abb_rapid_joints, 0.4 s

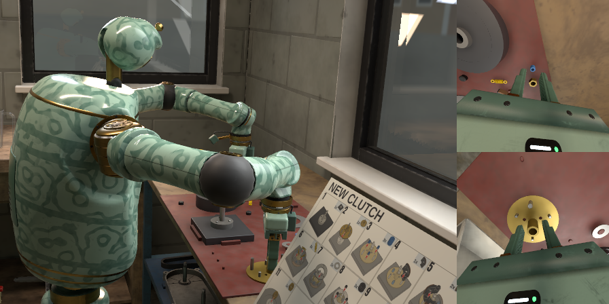R joints 111 69 -109 124 -122 95 -135, 414 -309 38, 0 0 -100, 33 94 0, 38. L joints 103 47 -98 101 121 -101 55, 517 238 54, 1 1 -100, 50 87 1, 28. Torso joints 259. Base. Camera -57 -1375 571, 31 92 -24, 95 -30 5
T_ROB_R: MoveAbsJ [110.7,68.9,-109.4,123.9,-121.7,95.2,-134.7], vmax, fine, tool0;
T_ROB_R: g_MoveTo 37.8;
T_ROB_L: MoveAbsJ [103.4,47.0,-97.7,101.0,121.2,-101.1,55.5], vmax, fine, tool0;
T_ROB_L: g_MoveTo 27.7;
Set_torso [259.4];
Set_base [0.0,0.0,0.0];

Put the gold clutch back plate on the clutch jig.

T_ROB_R: MoveAbsJ [110.9,68.8,-109.3,123.8,-121.5,95.5,-135.0], vmax, fine, tool0;
T_ROB_R: g_MoveTo 9.8;
Set_base [0.2,0.2,0.0];
